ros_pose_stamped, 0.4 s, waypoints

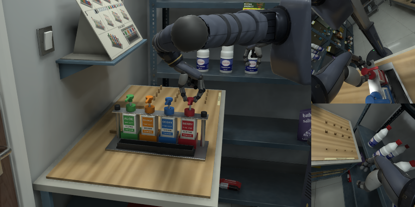R 537 -89 201, 0 0 -100, 94 34 0, 38, tips 15 20 124, 24 73 125, 6 73 125, -10 40 66, -22 39 60. L 171 403 205, -3 3 -100, 32 95 2, 18, tips 15 -28 124, 25 -62 124, 6 -61 123, -10 -43 56, -22 -42 51. Base. Camera -867 866 610, 89 -28 -35, -31 -95 -1
right_pose: {position: {x: 0.5368, y: -0.0890, z: 0.2012}, orientation: {x: -0.575, y: -0.818, z: -0.002, w: 0.001}}
right_gripper: {position: 0.0378}
right_thumb: {thumb_x: 0.0146, thumb_y: 0.0202, thumb_z: 0.1244}
right_index: {index_x: 0.0238, index_y: 0.0729, index_z: 0.1251}
right_middle: {middle_x: 0.0059, middle_y: 0.0731, middle_z: 0.1248}
right_ring: {ring_x: -0.0101, ring_y: 0.0401, ring_z: 0.0660}
right_little: {little_x: -0.0216, little_y: 0.0390, little_z: 0.0597}
left_pose: {position: {x: 0.1707, y: 0.4031, z: 0.2045}, orientation: {x: -0.164, y: -0.986, z: -0.012, w: 0.019}}
left_gripper: {position: 0.0183}
left_thumb: {thumb_x: 0.0151, thumb_y: -0.0285, thumb_z: 0.1240}
left_index: {index_x: 0.0253, index_y: -0.0620, index_z: 0.1245}
left_middle: {middle_x: 0.0055, middle_y: -0.0614, middle_z: 0.1234}
left_ring: {ring_x: -0.0102, ring_y: -0.0429, ring_z: 0.0557}
left_little: {little_x: -0.0220, little_y: -0.0418, little_z: 0.0509}
base: {forward: 0.0000, left: 0.0000, turn_left: 0.000}

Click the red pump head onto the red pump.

right_pose: {position: {x: 0.5367, y: -0.0891, z: 0.2014}, orientation: {x: -0.575, y: -0.818, z: -0.002, w: 0.001}}
right_gripper: {position: 0.0379}
right_thumb: {thumb_x: 0.0148, thumb_y: 0.0199, thumb_z: 0.1244}
right_index: {index_x: 0.0238, index_y: 0.0731, index_z: 0.1252}
right_ring: {ring_x: -0.0101, ring_y: 0.0402, ring_z: 0.0657}
right_little: {little_x: -0.0212, little_y: 0.0393, little_z: 0.0588}
left_pose: {position: {x: 0.1681, y: 0.4059, z: 0.2054}, orientation: {x: -0.165, y: -0.986, z: -0.011, w: 0.020}}
left_gripper: {position: 0.0033}
left_thumb: {thumb_x: 0.0171, thumb_y: -0.0564, thumb_z: 0.1140}
left_index: {index_x: 0.0229, index_y: -0.0517, index_z: 0.1208}
left_middle: {middle_x: 0.0049, middle_y: -0.0476, middle_z: 0.1167}
left_ring: {ring_x: -0.0103, ring_y: -0.0432, ring_z: 0.0554}
left_little: {little_x: -0.0216, little_y: -0.0419, little_z: 0.0510}
